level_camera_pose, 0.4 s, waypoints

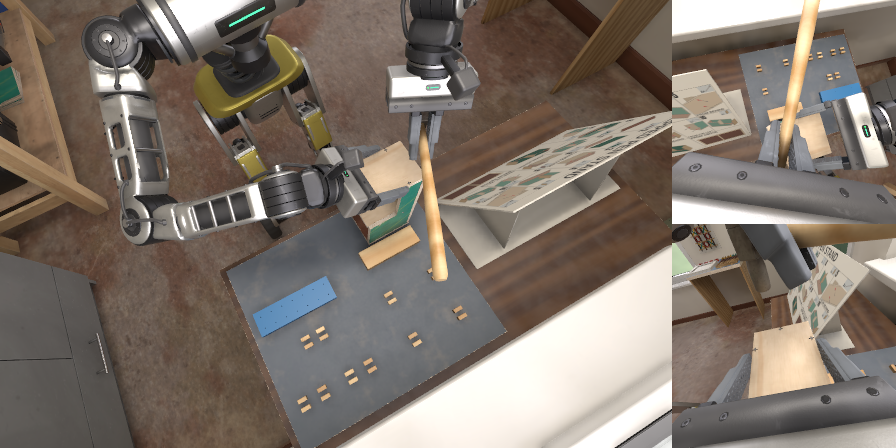R 58 553 302, 77 48 42, 48 0 -88, 86. L 103 467 290, 1 89 -45, -100 0 -2, 12. Base. Camera 806, -6 94 34, 100 6 0
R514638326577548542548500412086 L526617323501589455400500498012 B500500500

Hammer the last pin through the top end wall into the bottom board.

R514639326576549542548500412079 L526629322501590456400500498000
